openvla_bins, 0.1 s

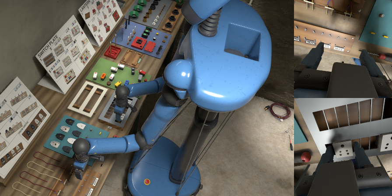R -161 105 1739, -12 61 79, 35 -72 60, 53. L -316 349 1438, -12 60 79, 28 -74 61, 94. Base. Camera 1508, 11 -60 -79

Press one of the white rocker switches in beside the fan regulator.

128 127 127 128 128 128 159 128 128 128 128 128 128 255 128 128 128
